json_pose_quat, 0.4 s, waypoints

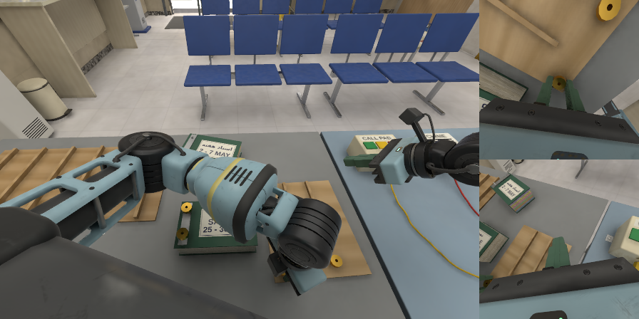R 581 -138 142, 39 63 -67, 85 -52 2, 0. L 326 -35 24, 1 1 -100, -74 -67 -1, 25. Base. Head 18 48. Camera 190 24 506, 64 20 -74, 31 -95 0
{"right": {"position": [0.581, -0.138, 0.142], "rotation": [0.191, -0.796, -0.451, -0.356], "gripper": 0.000}, "left": {"position": [0.326, -0.035, 0.024], "rotation": [0.004, -0.913, 0.407, -0.002], "gripper": 0.025}, "base": [0.000, 0.000, 0.000], "head": [0.311, 0.839]}

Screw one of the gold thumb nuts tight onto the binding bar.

{"right": {"position": [0.580, -0.138, 0.142]}, "left": {"position": [0.331, -0.026, 0.063], "rotation": [0.004, -0.939, 0.345, -0.002], "gripper": 0.020}}
